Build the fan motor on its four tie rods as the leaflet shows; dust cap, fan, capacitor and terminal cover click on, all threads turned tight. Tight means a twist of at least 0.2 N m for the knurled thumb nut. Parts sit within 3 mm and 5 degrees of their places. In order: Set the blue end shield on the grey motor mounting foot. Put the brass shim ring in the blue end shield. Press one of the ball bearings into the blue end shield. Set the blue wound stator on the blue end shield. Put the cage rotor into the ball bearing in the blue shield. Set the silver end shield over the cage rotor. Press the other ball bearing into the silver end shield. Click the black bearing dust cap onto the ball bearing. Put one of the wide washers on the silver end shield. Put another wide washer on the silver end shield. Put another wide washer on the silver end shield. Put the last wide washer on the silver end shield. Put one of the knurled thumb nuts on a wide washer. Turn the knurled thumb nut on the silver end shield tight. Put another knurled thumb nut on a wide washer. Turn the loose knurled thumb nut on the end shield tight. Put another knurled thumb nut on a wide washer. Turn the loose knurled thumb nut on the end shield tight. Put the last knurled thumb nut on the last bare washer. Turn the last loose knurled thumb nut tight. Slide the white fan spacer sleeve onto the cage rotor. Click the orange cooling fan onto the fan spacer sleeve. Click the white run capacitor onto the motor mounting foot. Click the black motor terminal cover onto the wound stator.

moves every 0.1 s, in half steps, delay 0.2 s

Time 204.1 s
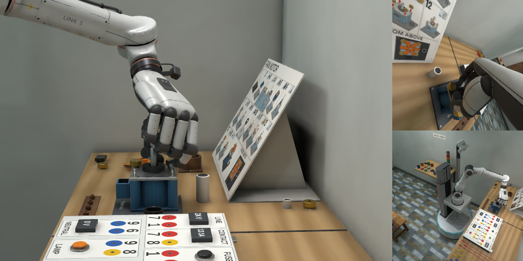C511 R484577552482597483568500427008t524546654i525588656m509561605r486557593l470556584e381492533

R514496512t504501500
R512498511t507502500
R511498512t510503499
R511498512t512504499
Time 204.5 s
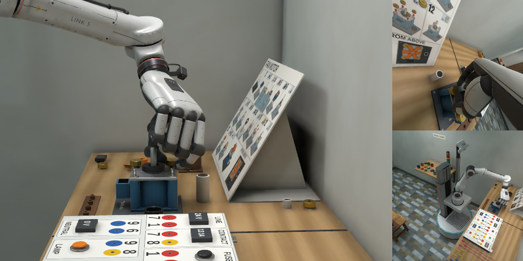C511 R486577553481597483568500427010t517543655i525588656m509561605r486557593l470556584e384493534

Rt514505498
Rt515506498
Rt512509496
Rt507511496
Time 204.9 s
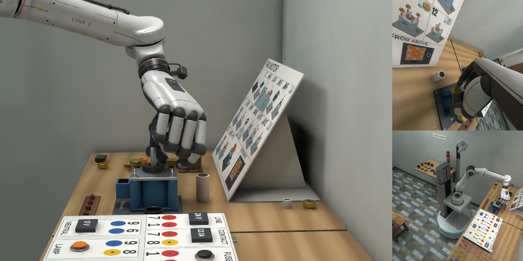C511 R487577556482597484569500427014t524539657i525588656m509561605r486557593l470556584e385493535

R505498493t502511496
R513498502t500510497
R522496513t499510497
R507498525t498509497
